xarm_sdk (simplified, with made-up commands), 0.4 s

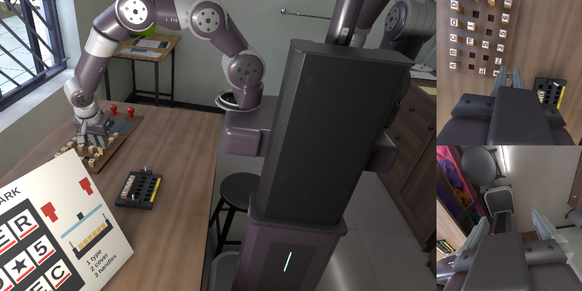R 306 -167 279, 0 0 -100, 0 -100 0, 94. L 55 611 100, 35 -1 -94, -6 -100 -1, 16. Base. Camera -739 223 661, 84 1 -54, 8 -99 10
right.set_servo_cartesian([305.9, -166.9, 279.2, 179.9, 0.0, 0.0])
right.set_gripper_position(850)
left.set_servo_cartesian([54.7, 611.0, 99.8, -179.6, -20.2, -3.5])
left.set_gripper_position(147)
base.move(0.0, 0.0, 0.0)

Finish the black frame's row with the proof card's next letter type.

right.set_servo_cartesian([305.7, -167.0, 279.3, 179.9, 0.0, 0.0])
left.set_servo_cartesian([20.4, 523.7, 99.4, -180.2, -20.5, -0.8])
left.set_gripper_position(122)
base.move(0.1, 0.2, 0.0)
